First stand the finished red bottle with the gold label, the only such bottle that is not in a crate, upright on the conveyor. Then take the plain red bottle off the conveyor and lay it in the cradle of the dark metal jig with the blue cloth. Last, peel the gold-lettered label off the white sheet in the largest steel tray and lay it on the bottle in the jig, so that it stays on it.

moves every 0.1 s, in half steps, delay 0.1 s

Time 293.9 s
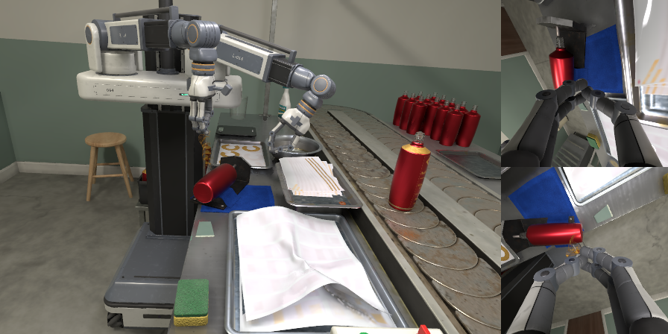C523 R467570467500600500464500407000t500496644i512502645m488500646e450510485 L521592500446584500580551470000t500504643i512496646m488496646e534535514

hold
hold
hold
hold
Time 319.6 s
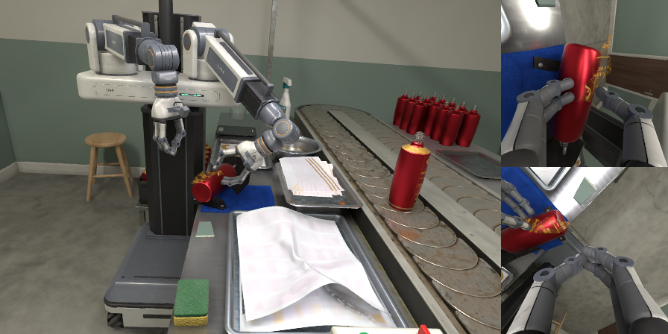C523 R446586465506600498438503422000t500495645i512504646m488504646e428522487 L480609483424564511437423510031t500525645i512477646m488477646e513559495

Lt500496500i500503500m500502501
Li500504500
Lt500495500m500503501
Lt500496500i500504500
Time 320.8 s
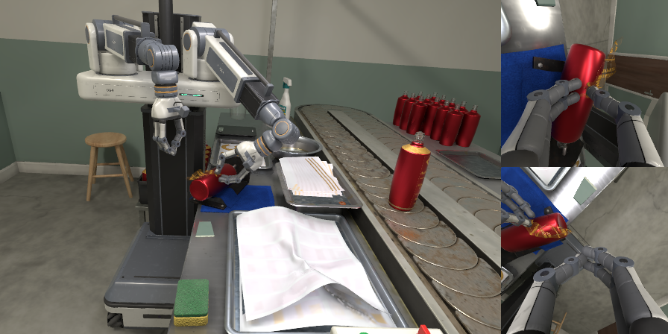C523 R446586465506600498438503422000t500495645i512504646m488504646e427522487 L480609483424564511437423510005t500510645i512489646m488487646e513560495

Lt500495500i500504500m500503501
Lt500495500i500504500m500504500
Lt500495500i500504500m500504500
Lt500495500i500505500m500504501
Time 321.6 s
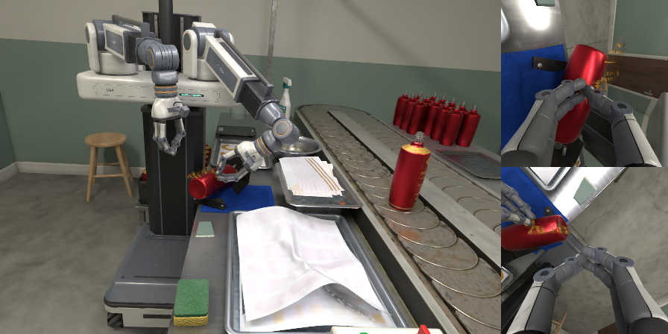C523 R446586465506600498438503422000t500495645i512504646m488504646e428522487 L480609483424563511437423510000t500506647i512495648m488495647e513560495

Lm500505500
Lt500486493i500510495m500507496
Lt500476487i500517491m500514492
Lt500469481i500522487m500520488
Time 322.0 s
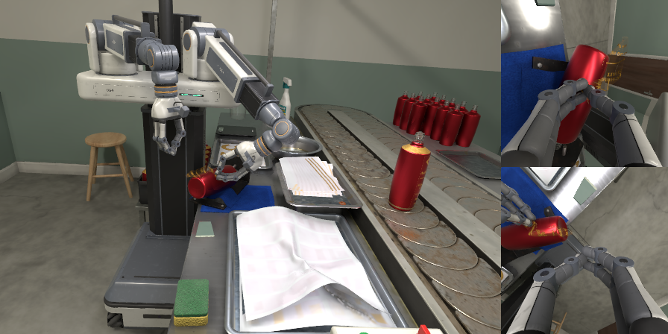C523 R446586465506600498438503422000t500495645i512504646m488504646e428522487 L480609483423563511437423510000t500505646i512498647m488496647e513560495

Lt500475485i500519489m500518491
Lt500480489i500514492m500515493
Lt500486492i500508496m500511495
L496496503496504498500t500490495i500503498m500508496
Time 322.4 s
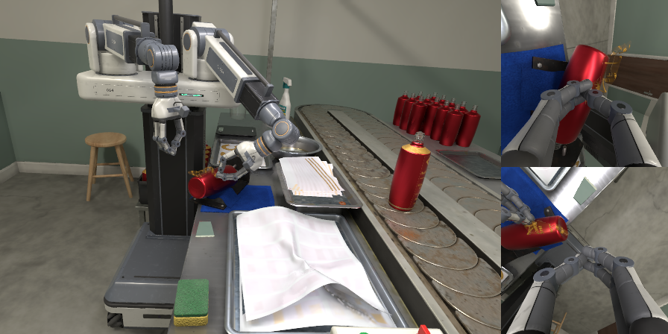C523 R446586465506600498438503422000t500495645i512504646m488504646e428522487 L480609483423563511437423509000t500502645i512503645m488496646e513560495

L496492503492510498500t500494497i500501500m500505498
L496490503488514496500i500501500
L498490504488514496500t500493497
L497490505488514496500i500502499m500506498
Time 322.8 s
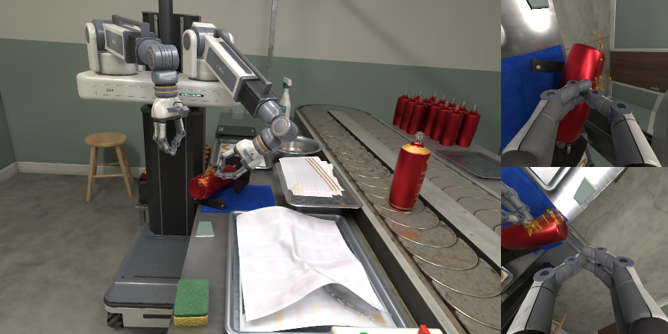C523 R446586465506600498438503422000t500495645i512504646m488504646e428522487 L479608484426566513437425520000t500502645i512502645m488495647e512557494

L496490503488514498500t500491496i500503498m500507497
L496490503488516498500i500504498m500508497
L498490504488516496500t500490495
L498490504488514496500t500489494i500505497m500509496
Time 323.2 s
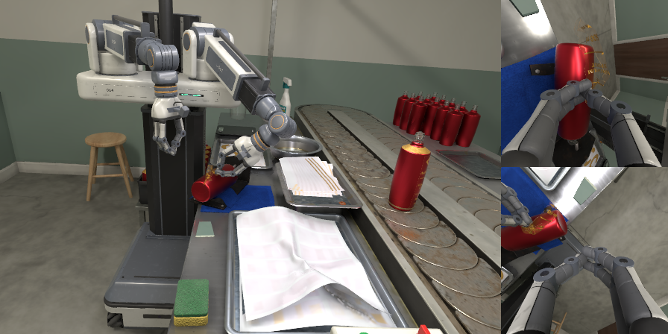C523 R446586465506600498438503422000t500495645i512504646m488504646e428522487 L479606484429568515439429534000t500502646i512502645m488495647e510555494

L498490504488514496500t500488494m500510496
L497492505489516499500t500488493i500506497m500511495
L497492505489518499500
L496492503489518499500
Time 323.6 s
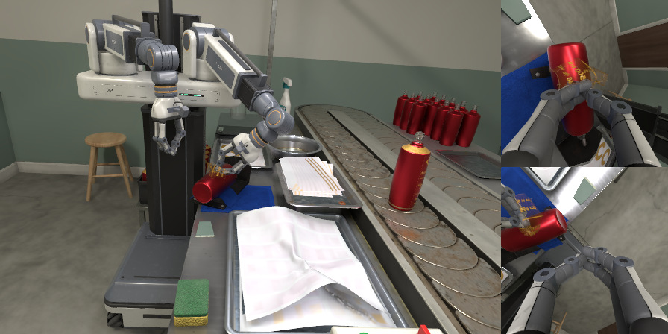C523 R446586465506600498438503422000t500495645i512504646m488504646e428522487 L479605485431571517442433546000t500502645i512503645m488495647e508552494

L496492503489520499500
L497494505491520500500
L497494505491520500500
L497494505488520501500
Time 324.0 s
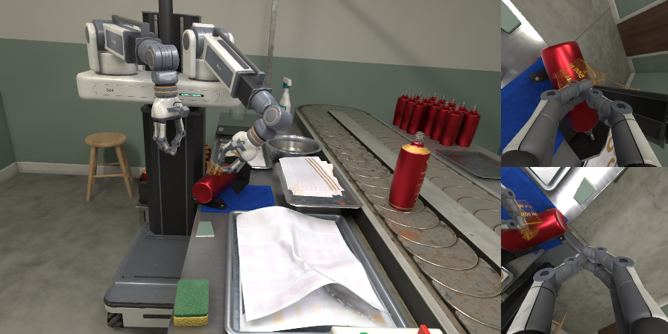C523 R446586465506600498438503422000t500495645i512504646m488504646e428522487 L479604486434572522450437559000t500502645i512503645m488495647e506551492

L497494505488520501500
L497494505491518500500
L498494504491518500500
L498492504489520499500
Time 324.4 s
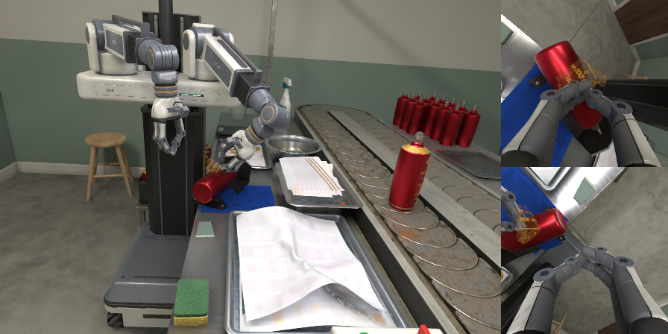C523 R446586465506600498438503422000t500495645i512504646m488504646e428522487 L478603487437574525459441570000t500502645i512503645m488495647e505550491

L497492505489520499500
L495494504489520499500
L495494504491520500500
L497494505491520500500
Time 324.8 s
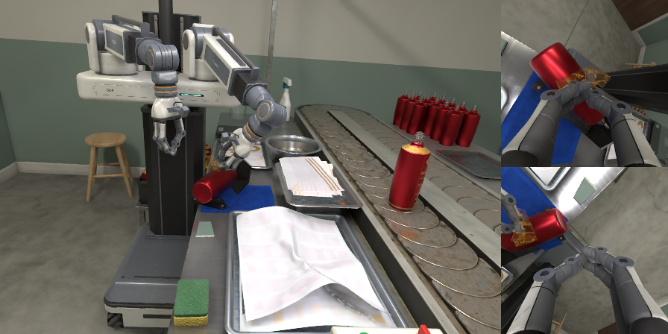C523 R446586465506600498438503422000t500495645i512504646m488504646e428522487 L478602487442576529470447579000t500502645i512503645m488495647e502548491

L497494505489518499500
L497494505489518499500
L497492505491520500500
L498494504491518500500
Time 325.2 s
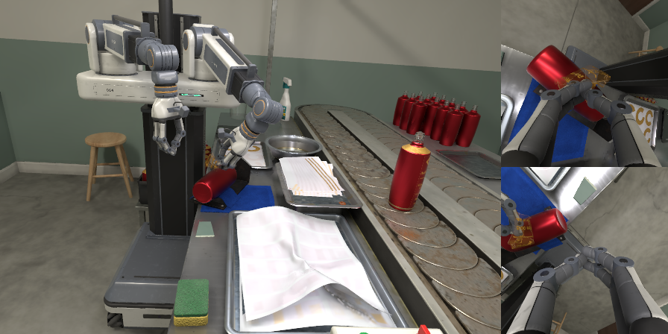C523 R446586465506600498438503422000t500495645i512504646m488504646e428522487 L478601488446578531482453586000t500502645i512503645m488494647e500546491

L496496503493512501500
L499496502496506500500
L499496502t500488494
hold
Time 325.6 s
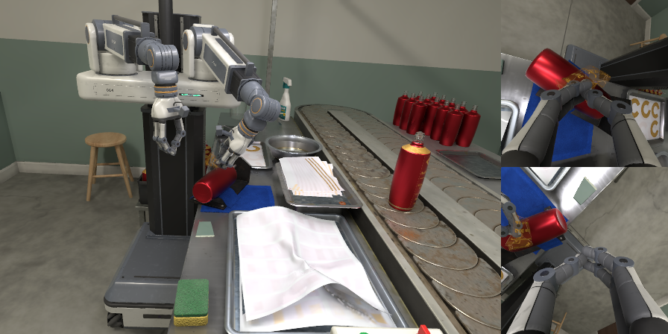C523 R446586465506600498438503422000t500495645i512504646m488504646e428522487 L478601489448580531487456589000t500502645i512503645m488494647e499545491

hold
hold
L499496502505494498500
L499492502509488496500
L499488502513480493500
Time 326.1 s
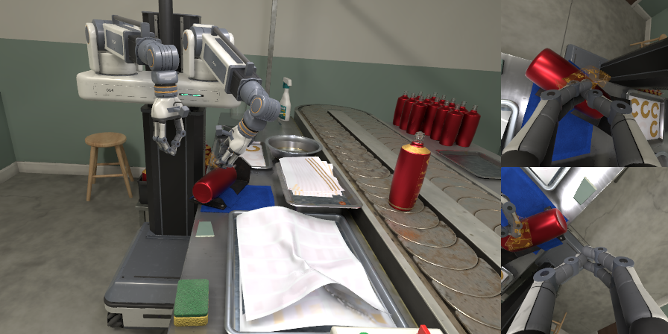C523 R446586465506600498438503422000t500495645i512504646m488504646e428522487 L477601489448579532485455588000t500502645i512503645m488494647e499545491

L499486502516474490500
L499484502519472490500
L499484502519472490500
L501484503519472490500
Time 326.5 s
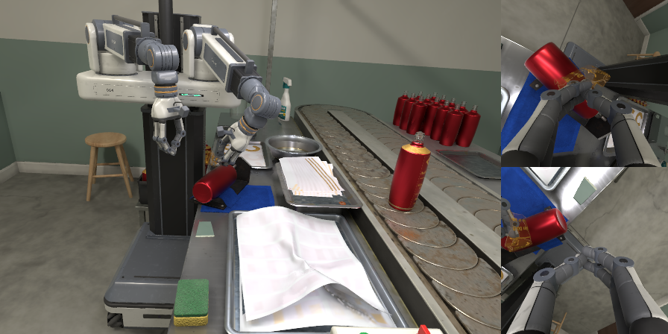C523 R446586465506600498438503422000t500495645i512504646m488504646e428522487 L477598489447579532465446577000t500502645i512503645m488495647e499542491

L500482504519472490500
L498482504519470490500
L499484502519470490500
L499486502521472491500
